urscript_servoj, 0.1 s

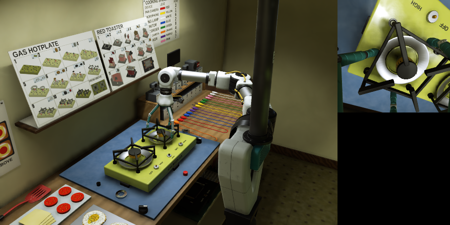R joints 94 64 -88 82 -84 91 108, 563 -362 107, 0 12 -99, 0 99 12, 127, tips 0 -41 199, 72 40 200, -75 42 200. Torso joints 341. Base. Camera -216 832 914, 48 -76 -44, -85 -53 -1
servoj([1.6377, 1.1087, -1.5419, 1.4239, -1.4602, 1.5853, 1.8845])
rq_move(70)
set_thumb([0.000, -0.041, 0.199])
set_index([0.072, 0.040, 0.200])
set_middle([-0.075, 0.042, 0.200])
set_torso([0.341])
set_base([0.000, 0.000, 0.0000])

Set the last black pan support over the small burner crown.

servoj([1.6363, 1.1112, -1.5603, 1.4209, -1.4535, 1.5670, 1.8769])
rq_move(93)
set_thumb([0.000, -0.037, 0.198])
set_index([0.046, 0.034, 0.203])
set_middle([-0.050, 0.037, 0.204])
set_torso([0.343])
set_base([0.000, 0.000, -0.0001])
